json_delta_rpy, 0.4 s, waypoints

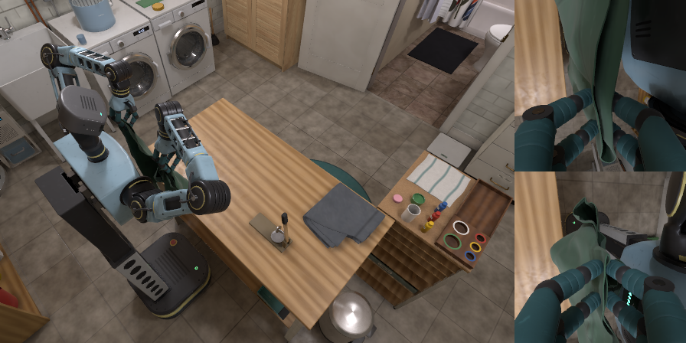R 209 -143 460, -29 1 -96, -96 0 29, 0, tips 19 -4 131, 19 11 133, -19 9 132, -19 -6 131. L 207 139 460, -28 0 -96, -96 0 28, 0, tips 20 3 132, 19 -12 132, -19 -7 132, -19 8 132. Base. Camera -21 -810 1334, 41 40 -82, 70 -71 1

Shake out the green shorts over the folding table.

{"right": {"position": {"x": -0.3, "y": -0.2, "z": -42.5}, "rotation": {"roll": -0.2, "pitch": -0.6, "yaw": 0.1}, "thumb": {"thumb_x": -0.8, "thumb_y": 25.6, "thumb_z": -16.0}, "index": {"index_x": 0.0, "index_y": -41.1, "index_z": -28.8}, "middle": {"middle_x": 0.0, "middle_y": -37.5, "middle_z": -28.0}, "ring": {"ring_x": 0.0, "ring_y": 34.6, "ring_z": -26.3}}, "left": {"position": {"x": -0.3, "y": -0.4, "z": -42.4}, "rotation": {"roll": 0.2, "pitch": -0.7, "yaw": 0.0}, "thumb": {"thumb_x": -1.4, "thumb_y": -26.5, "thumb_z": -17.6}, "index": {"index_x": 0.0, "index_y": 39.3, "index_z": -26.9}, "middle": {"middle_x": 0.0, "middle_y": 36.8, "middle_z": -28.2}, "ring": {"ring_x": 0.0, "ring_y": -36.4, "ring_z": -27.5}}, "base": {"forward": 0.2, "left": 0.0, "turn_left": 0.0}}
